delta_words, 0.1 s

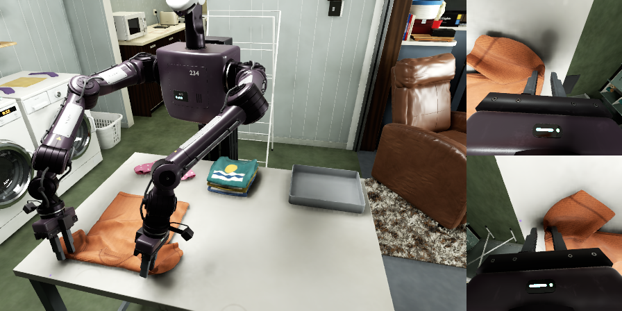R -502 686 618, 15 94 -29, 21 26 94, 29. L -246 685 556, -26 94 -20, -22 -26 -94, 26. Base. Camera 1513, -1 51 86, 100 1 0

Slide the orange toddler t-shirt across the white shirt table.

R left 1 up 2 near 6 tipnear 2 tipleft 1 open 3 L left 1 up 1 near 6 tipnear 2 tipleft 1 open 5 B500500500
